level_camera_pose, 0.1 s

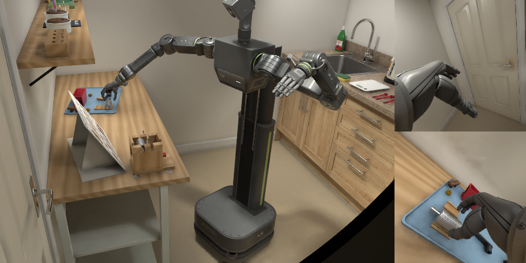R -513 858 2024, -16 99 -1, -98 -16 -8, 48, tips 13 9 105, 20 70 106, 6 70 105, -8 34 56, -18 33 50. L 296 473 1195, -60 79 -16, 32 42 85, 81, tips 13 10 103, 18 -89 104, 3 -90 105, -11 -90 102, -24 -88 86. Base. Camera 924, 1 47 88, 100 -2 0
R372715756484599499402484492048t500500500i500500500m500500500r500500500l500500500 L574618549440579484532542585081t500500500i500500500m500500500r500500500l500500500 B500500500

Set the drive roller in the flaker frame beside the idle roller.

R371715756483599498402483492048
